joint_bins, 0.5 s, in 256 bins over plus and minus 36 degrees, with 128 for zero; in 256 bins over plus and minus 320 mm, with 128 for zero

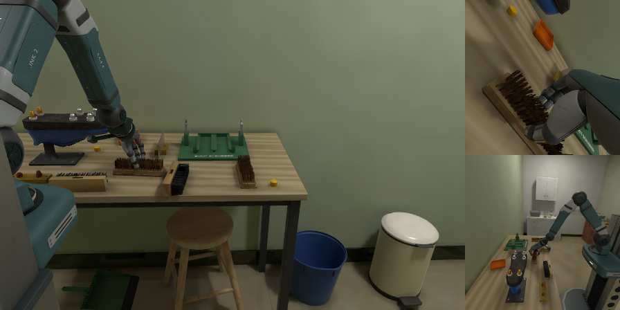R joints 13 32 124 -18 -21, 560 -111 44, 5 -23 -97, 100 6 3, 42, tips 15 18 124, 21 75 126, 4 75 125. Torso joints 588. Base. Camera -459 -412 522, 91 -2 -40, -1 -100 2

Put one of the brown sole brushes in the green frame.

128 128 128 128 128 62 128 130 128 128 126 128 128 127 128 128 128 128 128
